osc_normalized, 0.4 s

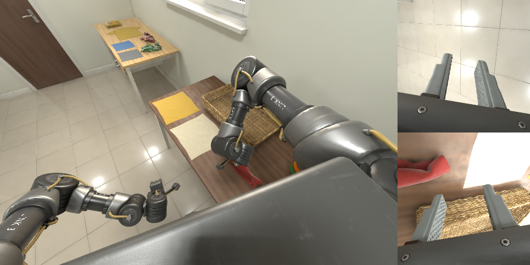R 394 -266 193, 52 -11 -85, 69 64 34, 48. L 363 99 97, 62 2 -78, -78 -1 -62, 30. Base. Camera 113 -23 815, 56 -19 -80, -32 -95 0

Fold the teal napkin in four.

[0.000, 0.000, 0.000, 0.000, 0.000, 0.000, 0.12, 0.000, 0.000, 0.000, 0.000, 0.000, 0.000, 0.45, -0.021, 0.001, -0.127]
